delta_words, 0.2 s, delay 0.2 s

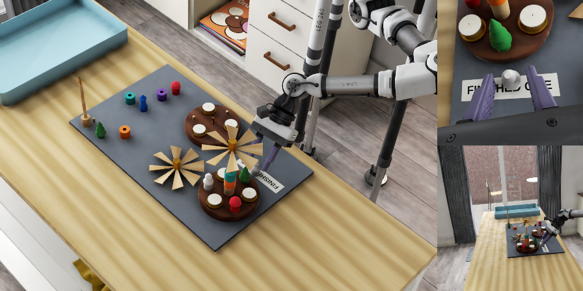R 147 1349 1178, -42 74 -52, -78 0 63, 40. Base. Camera 1400, 2 74 67, 100 -3 0

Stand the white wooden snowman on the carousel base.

R left 3 down 16 near 4 tipaway 0
